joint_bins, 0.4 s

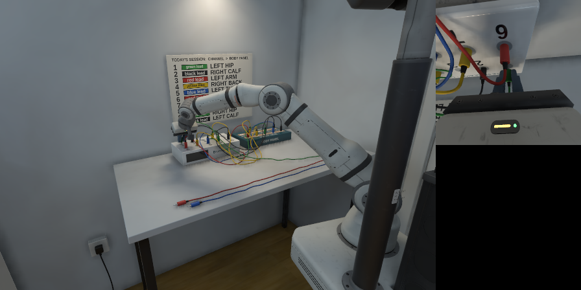R joints -44 44 61 -30 43 47, 688 498 98, 64 15 -76, -23 97 0, 13. Torso joints 271. Base. Camera -399 573 427, 92 -22 -32, -24 -97 -4

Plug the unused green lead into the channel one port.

128 131 132 125 122 133 0 128 128 128 128
